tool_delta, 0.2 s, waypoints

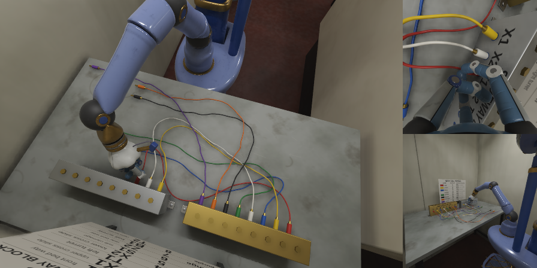R -197 616 82, 17 88 -45, -38 -36 -85, 23, tips 0 28 100, 7 -13 137, -6 -15 136. Base. Camera 676, 2 94 35, 100 -2 0

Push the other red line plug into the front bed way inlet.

R501498501499500500477t500470529i501518494m498520495 B500500500
